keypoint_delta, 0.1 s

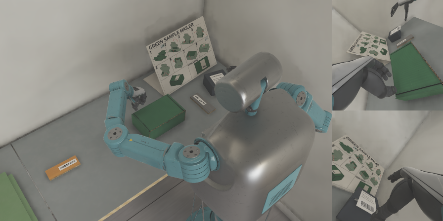R 343 1207 1258, -28 67 69, -14 -74 66, 96, tips 15 -12 123, 21 105 125, 4 107 125. L -118 1206 1081, 0 100 0, -53 0 -85, 30, tips 15 -25 124, 21 -69 125, 4 -69 126. Base. Camera 2181, 1 75 66, 100 -1 0

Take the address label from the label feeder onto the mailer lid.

R500500500499497503500503497t500500500i498501499m500480497 Lt500500500i500500500m500500500 B500500500
